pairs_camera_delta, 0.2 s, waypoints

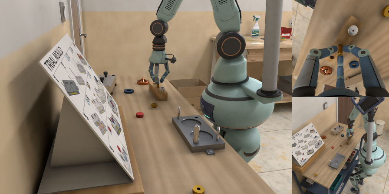R 59 -82 1194, -1 93 36, -96 9 -27, 19, tips 0 -17 146, 15 8 147, -16 9 146. Base. Camera 428, 0 -93 -36

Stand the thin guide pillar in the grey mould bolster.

position x=+0 y=+3 z=+1 rotation rx=+0.0 ry=+0.0 rz=+0.1 grip=-8 thumb thumb_x=+0 thumb_y=+4 thumb_z=+0 index index_x=-5 index_y=-2 index_z=+0 middle middle_x=+4 middle_y=-2 middle_z=+0 | base forward=+0 left=+0 turn_left=+0.0
